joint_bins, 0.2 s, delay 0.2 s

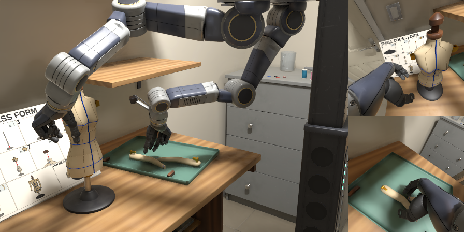R joints -49 39 -2 49 -28 -93 137, 476 97 67, 26 25 -93, 18 -96 -20, 43, tips 15 17 125, 24 76 126, 6 76 126, -10 40 66, -21 39 59. L joints 20 94 111 79 -62 -90 -88, 443 499 255, 4 -36 -93, -99 -13 1, 46, tips 15 -16 124, 24 -77 125, 6 -77 125, -10 -40 66, -22 -39 59. Torso joints 699. Base. Camera -227 1043 560, 51 -81 -30, -85 -52 -3

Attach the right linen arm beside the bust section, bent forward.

130 130 129 123 129 130 129 115 128 128 128 128 128 128 128 128 128 128 128 128 128 128 128 128 128 128 128 128 128 128 122 128 128 128 128 128 128 128 128 128 128 128 128 128 128 128 128 128 128 128
